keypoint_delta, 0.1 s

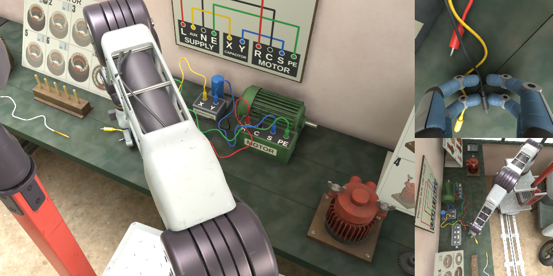R -248 967 823, 4 100 1, 27 0 -96, 10, tips 19 -15 130, 18 12 131, -18 13 130, -18 -13 130. Base. Camera 965, -2 76 65, 100 2 0

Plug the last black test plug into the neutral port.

R500500500502500492498500508t500504500i500495500m500499500r500501500 B500500500
